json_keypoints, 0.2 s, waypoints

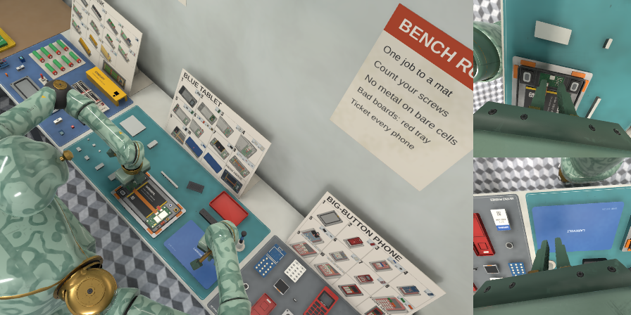R 404 -324 85, 0 0 -100, -16 99 0, 13. L 411 74 29, 0 0 -100, 100 -1 0, 22. Base. Camera 58 -499 1282, 48 27 -84, 68 -72 15
{"right": {"points": [404.8, -324.2, 205.0, 407.1, -340.6, 85.0, 401.6, -307.7, 85.1]}, "left": {"points": [411.2, 74.0, 148.8, 431.5, 73.7, 28.8, 389.9, 74.2, 28.9]}, "base": [0.0, 0.0, 0.000]}

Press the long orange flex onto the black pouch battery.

{"right": {"points": [404.5, -324.0, 205.6, 406.9, -340.4, 85.6, 401.4, -307.5, 85.6]}, "left": {"points": [404.3, 70.6, 159.4, 431.1, 70.0, 39.3, 377.2, 70.7, 39.4]}}
